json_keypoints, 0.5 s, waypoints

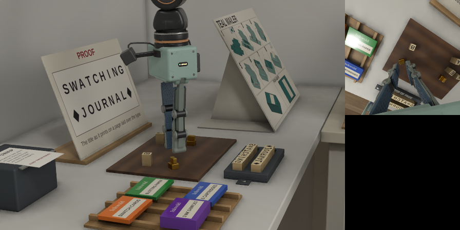R 490 223 63, -1 0 -100, 81 -59 -1, 22. Camera -37 1144 377, 49 -84 -24, -87 -49 -3
{"arm": {"points": [491.6, 223.6, 183.3, 473.5, 235.8, 63.4, 507.5, 210.9, 63.1]}}

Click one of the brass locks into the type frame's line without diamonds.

{"arm": {"points": [491.3, 222.4, 163.5, 473.5, 234.8, 43.6, 507.6, 210.0, 43.4]}}
